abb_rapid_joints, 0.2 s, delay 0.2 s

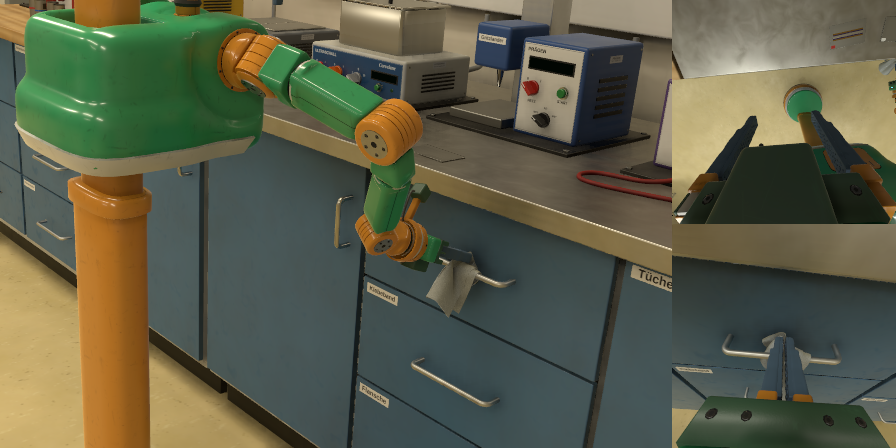R joints 51 74 -120 103 -61 -55 -33, 398 -319 716, 93 0 -37, 0 -100 1, 3. L joints 155 21 -131 58 -36 115 -153, 335 178 1099, 0 0 -100, 0 -100 0, 80. Torso joints 683. Camera -719 -1207 1265, 64 69 -34, 75 -66 6
T_ROB_R: MoveAbsJ [50.5,74.1,-119.8,102.5,-61.0,-55.3,-33.5], vmax, fine, tool0;
T_ROB_R: g_MoveTo 3.2;
T_ROB_L: MoveAbsJ [155.2,21.4,-130.6,58.2,-36.2,115.2,-153.0], vmax, fine, tool0;
T_ROB_L: g_MoveTo 80.0;
Set_torso [683.2];

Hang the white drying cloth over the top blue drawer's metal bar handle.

T_ROB_R: MoveAbsJ [49.8,72.9,-119.8,100.5,-61.4,-55.5,-32.1], vmax, fine, tool0;
T_ROB_R: g_MoveTo 5.2;
T_ROB_L: MoveAbsJ [155.1,21.3,-130.6,58.0,-36.2,115.2,-153.1], vmax, fine, tool0;
